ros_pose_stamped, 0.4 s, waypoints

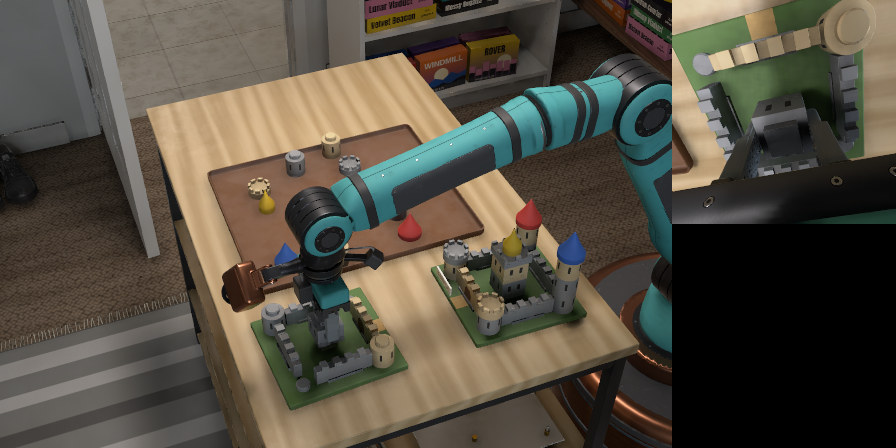R 880 102 63, -1 0 -100, -12 99 0, 45. Camera 1100 1084 1165, -18 -73 -66, -96 27 -4
pose: {position: {x: 0.8802, y: 0.1019, z: 0.0634}, orientation: {x: 0.059, y: -0.998, z: 0.001, w: 0.003}}
gripper: {position: 0.0449}

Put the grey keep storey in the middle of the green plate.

pose: {position: {x: 0.8789, y: 0.0990, z: 0.0506}, orientation: {x: 0.059, y: -0.998, z: 0.001, w: 0.003}}
gripper: {position: 0.0342}
